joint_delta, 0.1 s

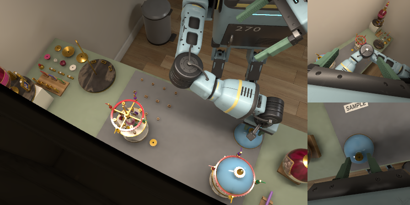R joints 107 9 -104 89 89 -76 100, 454 12 91, 0 0 -100, -33 -94 0, 46. L joints 134 9 -59 88 -81 76 -159, 397 -127 587, 26 -72 -64, -94 -34 0, 110. Torso joints 468. Base. Camera 791 -258 1051, -39 -14 -91, -14 99 -9

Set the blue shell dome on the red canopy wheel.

R485499492496485511501500 L501500500500500500501500 B500500500
